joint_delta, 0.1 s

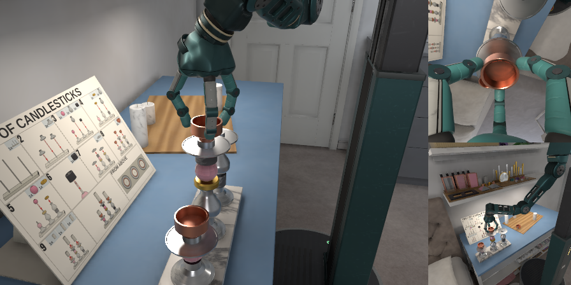R joints -76 37 71 -40 -99 -106, 266 471 1029, -1 0 -100, -99 12 1, 56, tips 0 -37 152, 32 18 152, -31 18 152. Torso joints 835. Base. Camera 112 1040 1285, 21 -87 -45, -97 -24 1

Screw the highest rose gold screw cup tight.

R514440608588629243506t500497501i502502501m497502501 B500500500
